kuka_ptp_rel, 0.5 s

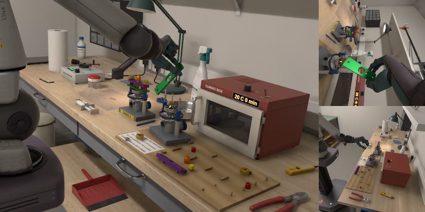R joints -5 -3 -15 127 -73 -37 2, 527 38 260, 81 -12 -57, 33 90 29, 27, tips 15 26 124, 24 68 125, 7 68 125, -11 42 56, -22 41 51. Torso joints 665. Base. Camera -97 -702 456, 58 75 -31, 80 -59 7

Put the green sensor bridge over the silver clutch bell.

PTP_REL {A1 -2.94, A2 0.64, A3 4.18, A4 -3.55, A5 12.54, A6 18.22, A7 8.93}
GRIP(12.1)
